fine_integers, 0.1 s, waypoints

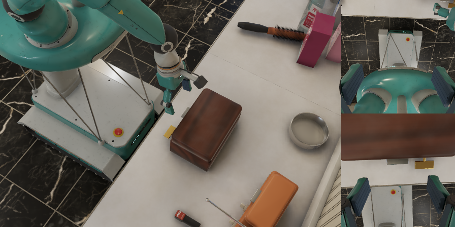R 522 -144 124, 24 -1 -97, -1 -100 0, 83. L 438 35 401, 0 0 -100, 0 -100 0, 96. Camera 795 -694 1091, -24 44 -86, 86 52 3
52167,-14389,12355,31137,-225,3861,8296,43760,3513,40146,-31415,3,23,9600

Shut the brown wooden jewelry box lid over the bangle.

50872,-14336,18280,31291,-231,2652,9592,43729,3512,40126,-31416,2,6,9600
